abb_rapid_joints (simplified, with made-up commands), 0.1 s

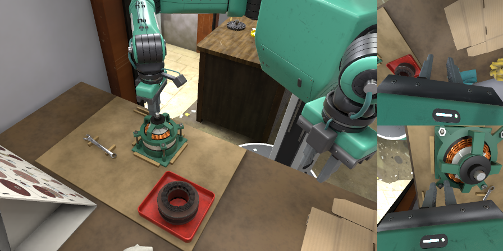R joints 89 30 -89 103 89 -91 119, 554 -82 916, -1 -1 -100, 72 70 -1, 17. L joints 112 75 -88 128 109 -105 55, 406 352 1061, -1 0 -100, 0 100 0, 30. Torso joints 566. Base. Camera 754 502 1446, -35 -63 -69, -89 46 2
T_ROB_R: MoveAbsJ [89.1,29.8,-88.8,103.3,89.5,-91.2,119.2], v10, fine, tool0;
T_ROB_R: g_MoveTo 16.9;
T_ROB_L: MoveAbsJ [111.6,75.1,-87.9,127.6,109.0,-104.8,55.1], v10, fine, tool0;
T_ROB_L: g_MoveTo 29.7;
Set_torso [566.1];
Set_base [0.0,0.0,0.0];

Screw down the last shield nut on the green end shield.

T_ROB_R: MoveAbsJ [89.3,29.9,-89.2,103.3,89.6,-90.6,91.0], v20, fine, tool0;
T_ROB_L: MoveAbsJ [111.6,75.2,-87.9,127.6,109.0,-104.8,55.0], v10, fine, tool0;
Set_base [0.2,0.0,0.0];
